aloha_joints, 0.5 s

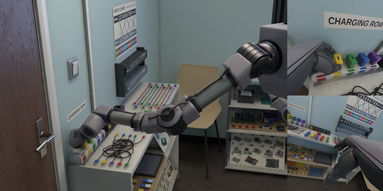R joints 10 -3 122 33 -88 -11, 498 -127 153, 8 40 -91, 86 44 26, 96, tips 15 -12 123, 26 105 124, 5 106 125, -16 106 122, -40 102 103. L joints 22 49 55 70 -42 24, 565 659 79, 45 -48 -75, -69 -72 5, 8, tips 21 -39 124, 24 -90 125, 5 -34 76, -11 -33 67, -26 -32 61. Torso joints 457. Base. Camera -758 1174 785, 80 -50 -34, -54 -84 -3
[0.385, 0.854, 0.963, 1.230, -0.729, 0.412, 0.08, 0.021, -0.039, 0.124, 0.024, -0.090, 0.125, 0.005, -0.034, 0.076, -0.011, -0.033, 0.067, -0.026, -0.032, 0.061, 0.166, -0.051, 2.131, 0.581, -1.535, -0.201, 1.00, 0.015, -0.012, 0.123, 0.026, 0.105, 0.124, 0.005, 0.106, 0.125, -0.016, 0.106, 0.122, -0.040, 0.102, 0.103, 0.457, 0.000, 0.000, 0.000]

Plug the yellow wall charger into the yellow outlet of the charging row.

[0.391, 0.852, 0.956, 1.225, -0.736, 0.412, 0.26, 0.020, -0.026, 0.122, 0.025, -0.102, 0.125, 0.005, -0.034, 0.076, -0.010, -0.033, 0.068, -0.026, -0.032, 0.062, 0.167, -0.053, 2.130, 0.580, -1.535, -0.201, 1.00, 0.015, -0.012, 0.123, 0.026, 0.105, 0.124, 0.005, 0.106, 0.125, -0.016, 0.106, 0.122, -0.040, 0.102, 0.103, 0.457, 0.000, 0.000, 0.000]
